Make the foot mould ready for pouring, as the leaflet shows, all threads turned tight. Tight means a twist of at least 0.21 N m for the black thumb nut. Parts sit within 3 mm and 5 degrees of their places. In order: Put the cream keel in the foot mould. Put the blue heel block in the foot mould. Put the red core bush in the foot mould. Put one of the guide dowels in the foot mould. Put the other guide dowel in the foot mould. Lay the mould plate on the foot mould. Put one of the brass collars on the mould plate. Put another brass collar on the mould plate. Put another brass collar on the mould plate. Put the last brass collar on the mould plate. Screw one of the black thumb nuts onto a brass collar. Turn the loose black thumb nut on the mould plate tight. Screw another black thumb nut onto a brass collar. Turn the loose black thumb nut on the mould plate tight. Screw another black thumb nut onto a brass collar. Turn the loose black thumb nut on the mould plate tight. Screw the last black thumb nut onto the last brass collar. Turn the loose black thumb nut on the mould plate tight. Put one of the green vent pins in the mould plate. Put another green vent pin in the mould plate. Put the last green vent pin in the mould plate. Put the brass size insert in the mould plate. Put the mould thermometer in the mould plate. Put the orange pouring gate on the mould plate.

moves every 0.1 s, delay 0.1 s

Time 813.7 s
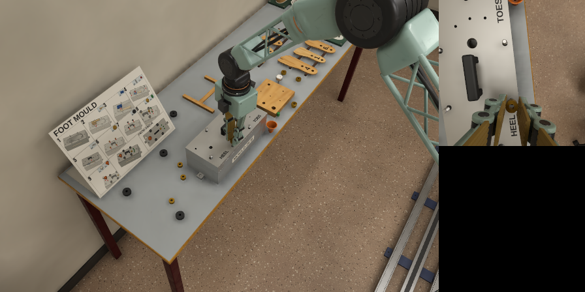C551 R516757463500600499562499421020e573591400

R499499499501501500500
hold
hold
R500500500
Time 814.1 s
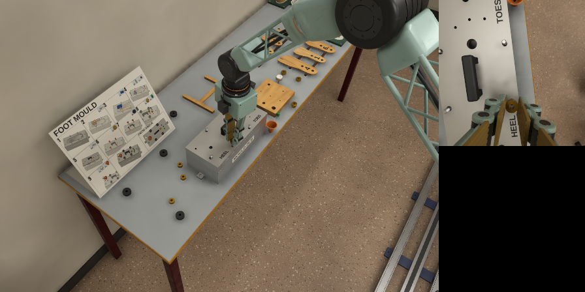C551 R516757463500600500561500421020e572590399

R500501500
R501503500
R501504501
R500504500
R500505500
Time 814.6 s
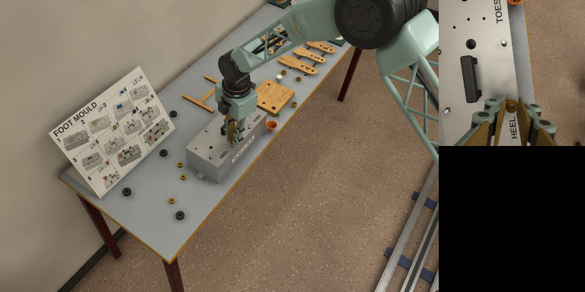C551 R516758463500600500561500421020e572591400

R500507500
R500509500
R500509500
R500508500
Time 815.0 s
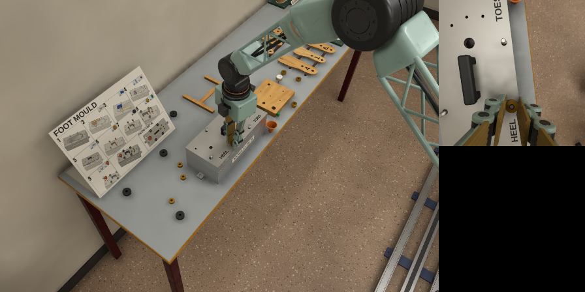C551 R516761463500600500561500421020e572593401

R500506500
R500503500
R500501500
hold
hold
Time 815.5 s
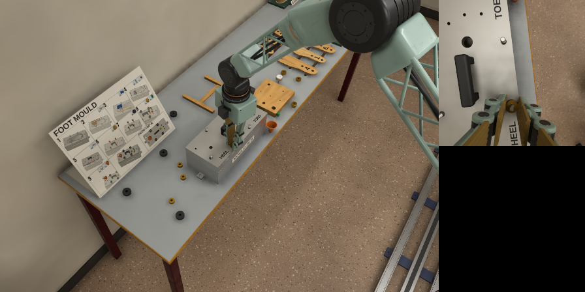C551 R516763463500600500561500421020e571594401

R500501500500500500510
hold
R500500500
hold
hold
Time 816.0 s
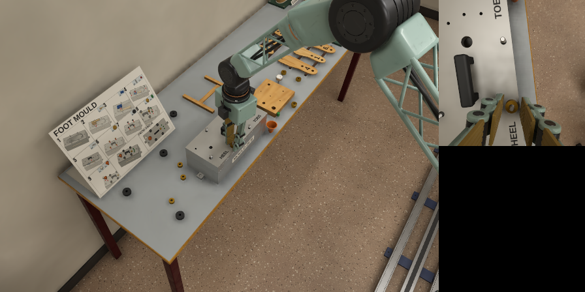C551 R516763463500600500561500421030e571594402

hold
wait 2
R499488500
R497476498
R489466491
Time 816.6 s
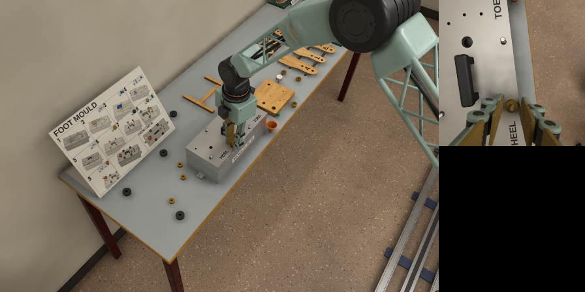C551 R516762463500600500561500421030e571593401

R478469483499500500505
R465482475
R458498469
R455514467
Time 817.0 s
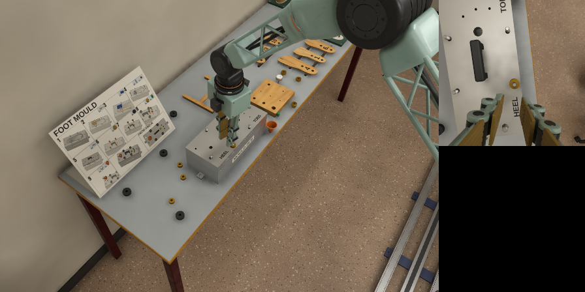C551 R508750457499600500561500421032e570587394

R456520467
R458523469
R457526470
R458528470
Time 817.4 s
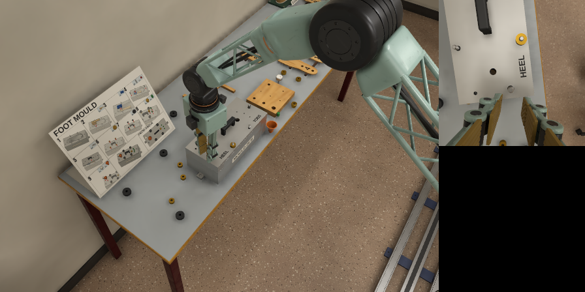C551 R490757444501600500561499421035e557594387

R459529470
R460530470
R461531472
R465531474
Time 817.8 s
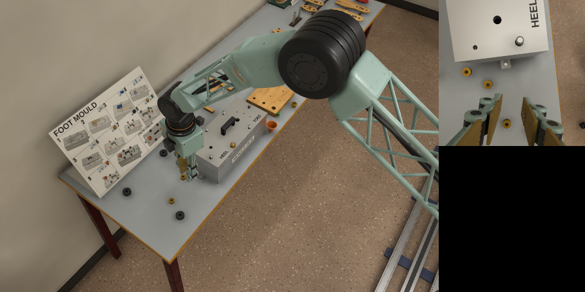C551 R473768431501600500561499421035e544605382

R470531478
R479528485
R488523491
R495513497
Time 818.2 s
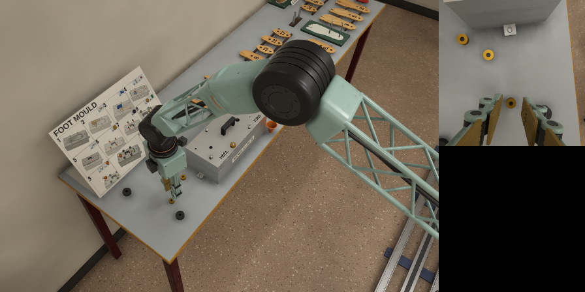C551 R461781422502600500561499421035e535617377

hold
hold
hold
R500509500
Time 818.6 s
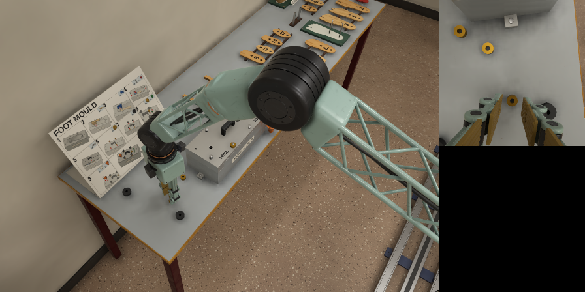C551 R460784421501600500561500421035e533619377

R501516500
R501518500
R500511500
R499505500
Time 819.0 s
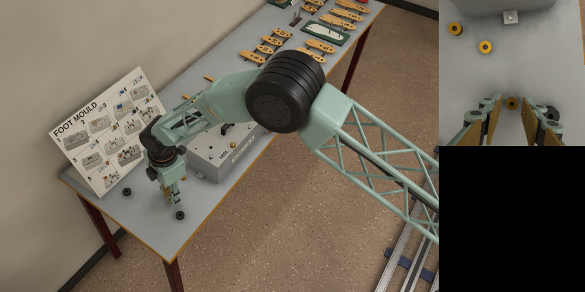C551 R460789421500600499561499421035e532622378

R500505500
R500504500
R500502500
hold
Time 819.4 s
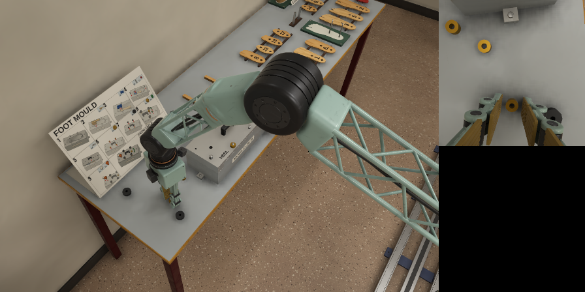C551 R460791421500600500561500421035e532623378

hold
hold
R500501500500500500475
hold
hold
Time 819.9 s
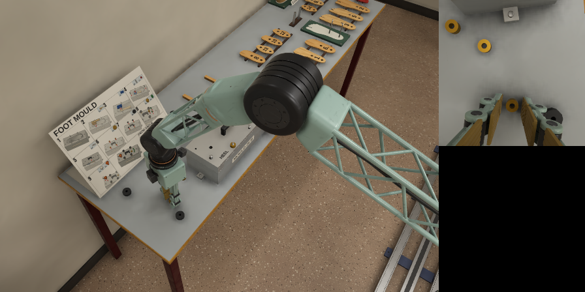C551 R460791421500600500561500421028e532623378

hold
hold
hold
R501493501
R502481502
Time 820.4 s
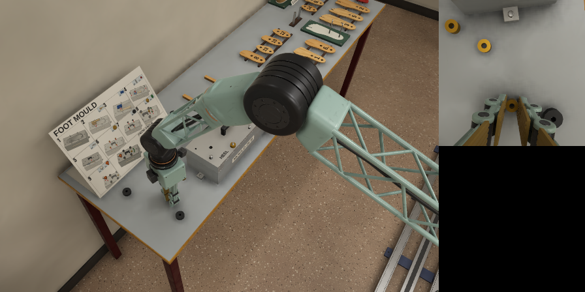C551 R460791421500600500561500421020e532624378

R505467508
R509458516500501500500
R515457525
R519459532499501499500
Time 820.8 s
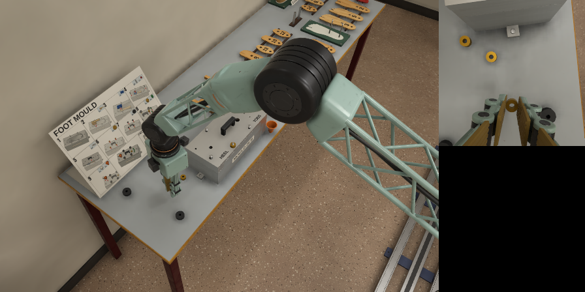C551 R462778426499600501561501420020e536615378

R523464539500501499500
R525469543500502499500
R527473545500502499500
R527476547
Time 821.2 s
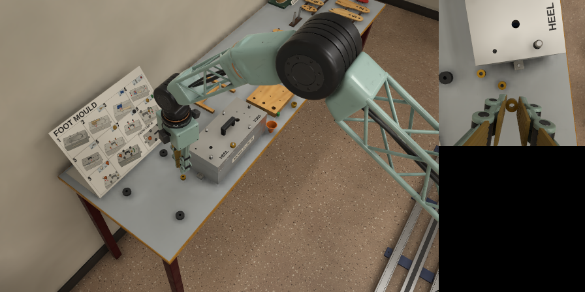C551 R472763441499600500559500419020e546607385

R528479547500501499500
R529482548
R529484548501502499500
R529485549
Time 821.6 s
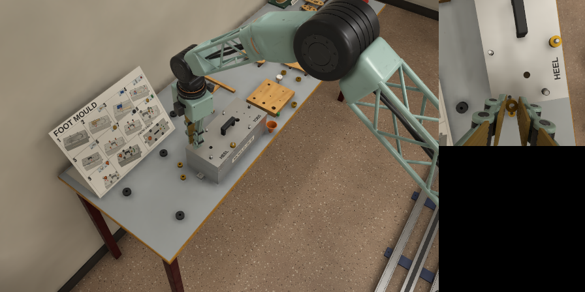C551 R483755461500600499558499419020e555604395

R529487549
R530489550501501500500
R530492550501502500500
R530495550
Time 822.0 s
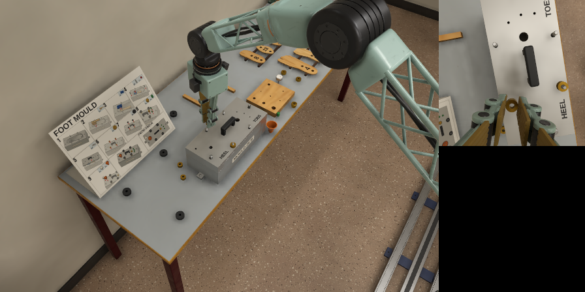C551 R495750481500600499556499417020e564606405

R528502547501501500500
R526512543
R519520532502501500500
R511523518
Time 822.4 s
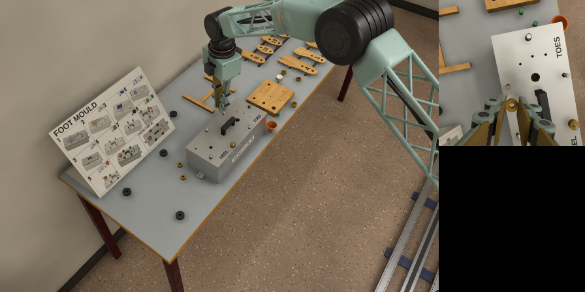C551 R506751500500600498555499417020e571614416

R504518507
R500509502
hold
hold
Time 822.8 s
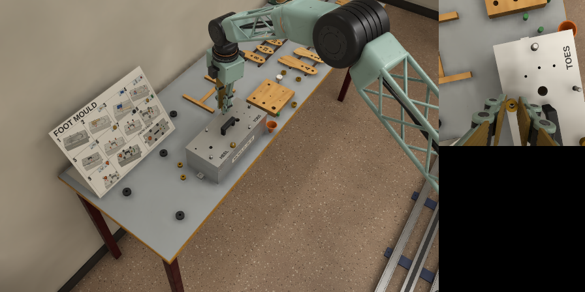C551 R508758503500600500555500416020e572619420

hold
R500502499
R500503499
R500504500500501500500
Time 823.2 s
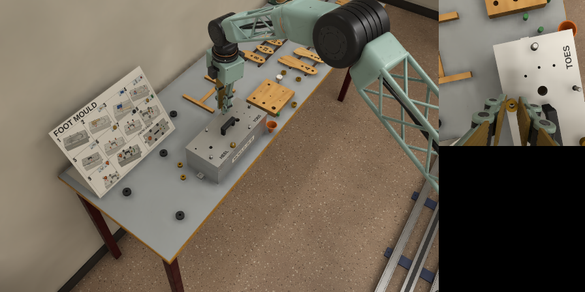C551 R508758503500600500555500416020e572618419

R500504500
R500506500
R500508500
R500509500
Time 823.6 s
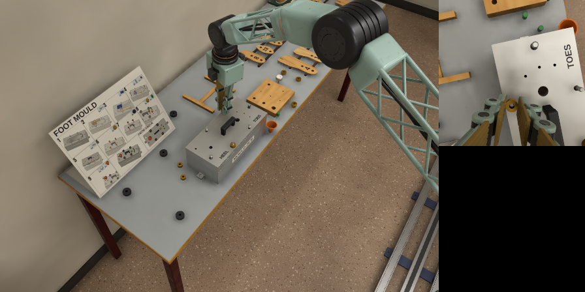C551 R508760503500600500554500416020e571619420

R500508500
R500506500
R500505500
hold
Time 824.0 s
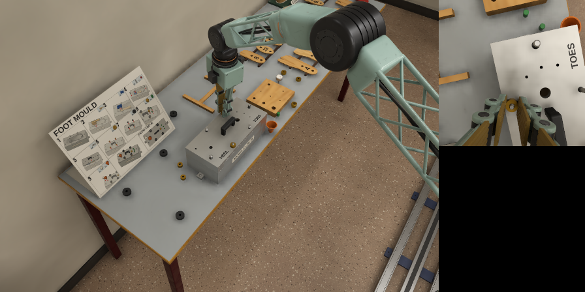C551 R508763503500600500554500416020e571621420

hold
hold
R500500500500500500510
hold
hold
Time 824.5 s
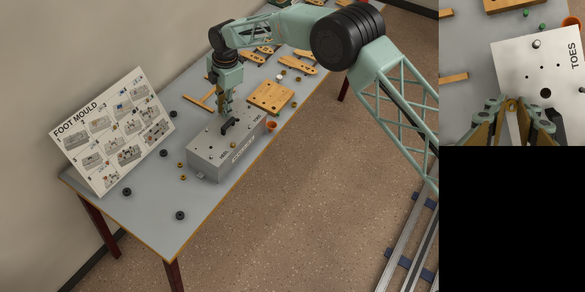C551 R508763503500600500554500416020e571622421

hold
hold
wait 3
R499489499
R498477498
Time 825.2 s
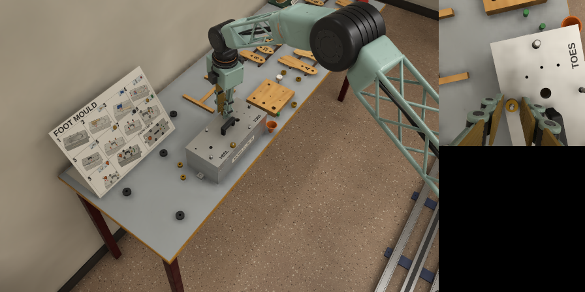C551 R508763503500600500554500416030e571622421

R495462495
R491458491500500499505
R481461482499501499500
R472468473499503499500
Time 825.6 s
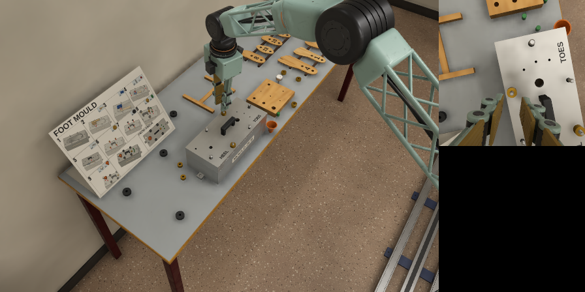C551 R505748500500600501554501416030e571614417

R465483466499507500500
R462495463500510500500
R461503462500512500500
R460505462499512500500
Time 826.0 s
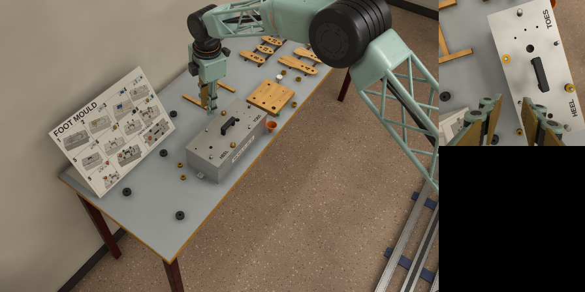C551 R492742487500600501544501410035e565608408

R460504462499512500500
R461507462499511500500
R462514463500511500500
R465521466500511501500
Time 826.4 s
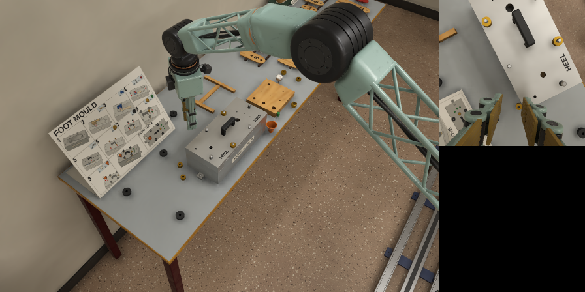C551 R477744473501600500530500405035e555610399

R473533474499511501500
R483544483499510501500
R492553493
R497554498
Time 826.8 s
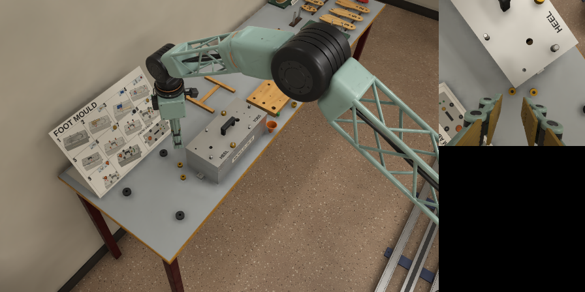C551 R466759461501600500514500401035e546618395

R500550501
R501545501
R500535501
R500525500
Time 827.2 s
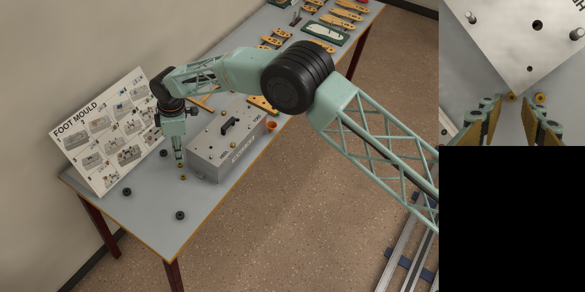C551 R465779461501600499514499401035e542630398

R500513500
hold
hold
hold
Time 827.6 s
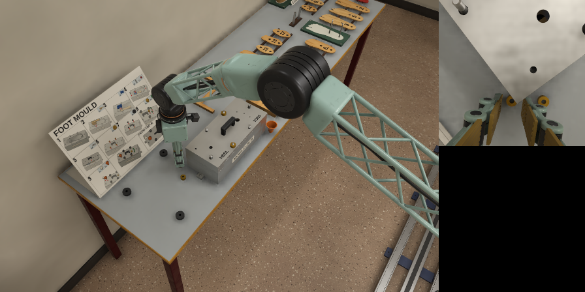C551 R465784461500600500514500401035e541634399

hold
R500508500
R500516500
R500518500
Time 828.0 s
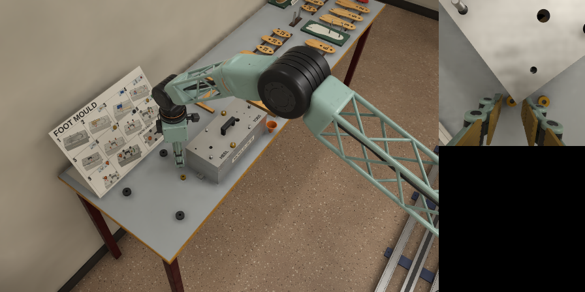C551 R465786461500600500514500401035e541635399

R500512500
R501506500
R500505500
R500503500
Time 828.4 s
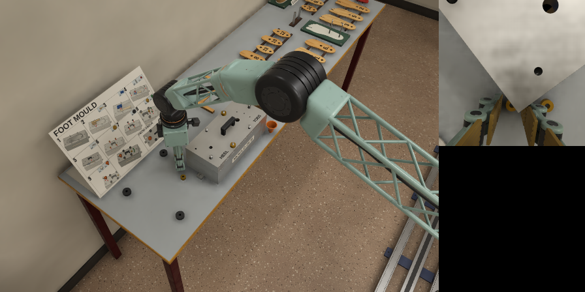C551 R465791461500600500514500401035e540638400

R500502500
hold
hold
hold
